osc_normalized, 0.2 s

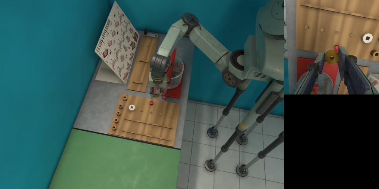R 608 150 943, 1 1 -100, 99 16 1, 27. Base. Camera 534 832 2009, 11 -52 -84, -98 -21 0

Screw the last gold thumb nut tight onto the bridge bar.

[-0.029, -0.267, 0.138, -0.006, 0.009, 0.124, 0.70, 0.000, 0.000, 0.000]
